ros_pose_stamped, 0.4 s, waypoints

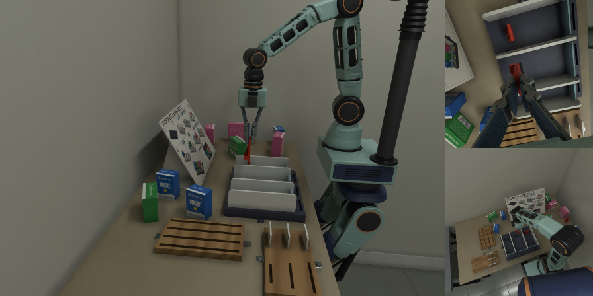R 383 111 200, 0 0 -100, -100 -2 0, 7. Base. Camera 365 1211 570, 10 -93 -35, -99 -11 2
pose: {position: {x: 0.3831, y: 0.1110, z: 0.1995}, orientation: {x: -0.713, y: 0.701, z: -0.002, w: 0.001}}
gripper: {position: 0.0067}
base: {forward: 0.0000, left: 0.0000, turn_left: 0.000}

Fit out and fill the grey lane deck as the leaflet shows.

pose: {position: {x: 0.3809, y: 0.2122, z: 0.2020}, orientation: {x: -0.709, y: 0.705, z: 0.004, w: 0.004}}
gripper: {position: 0.0000}
